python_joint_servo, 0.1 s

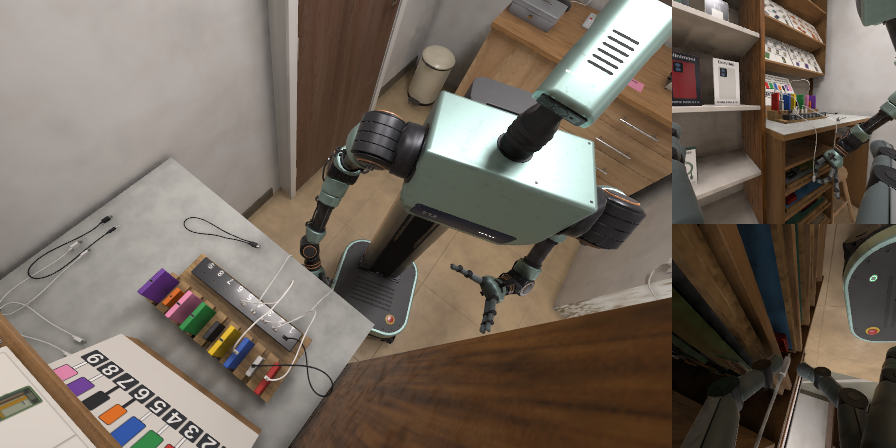R joints -29 13 70 88 -29 133, 257 -247 624, 52 40 -76, -83 42 -35, 55, tips 0 -9 146, 12 104 128, -12 21 147. L joints -54 22 96 147 -76 -60, 164 170 934, 56 -80 20, -81 -58 -5, 126, tips 0 96 132, 12 -103 128, -12 -103 128. Torso joints 793. Base. Camera 530 -241 1848, -44 -3 -90, -32 94 12
right.servo_j([-0.501, 0.226, 1.229, 1.527, -0.499, 2.326])
right.gripper.move(0.055)
right.move_thumb(0.000, -0.009, 0.146)
right.move_index(0.012, 0.104, 0.128)
right.move_middle(-0.012, 0.021, 0.147)
left.servo_j([-0.943, 0.385, 1.667, 2.562, -1.323, -1.055])
left.gripper.move(0.126)
left.move_thumb(0.000, 0.096, 0.132)
left.move_index(0.012, -0.103, 0.128)
left.move_middle(-0.012, -0.103, 0.128)
torso.move(0.793)
base.move(0.000, 0.000, 0.000)

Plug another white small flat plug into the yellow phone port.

right.servo_j([-0.480, 0.209, 1.217, 1.490, -0.498, 2.348])
right.gripper.move(0.054)
